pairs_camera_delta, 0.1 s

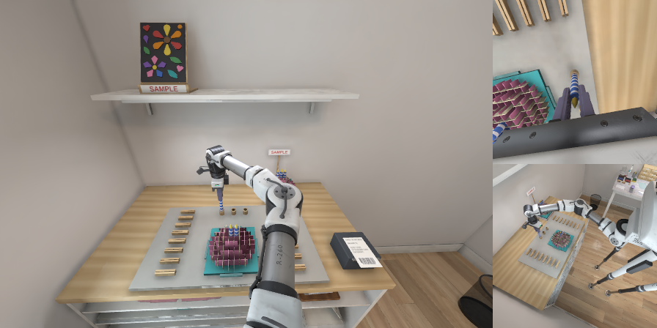R -124 155 787, 0 87 49, -4 -49 87, 15. Base. Camera 654, 0 -87 -49

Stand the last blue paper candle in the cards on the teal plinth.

position x=+1 y=-33 z=-27 grip=-3 | base forward=+0 left=+0 turn_left=+0.0
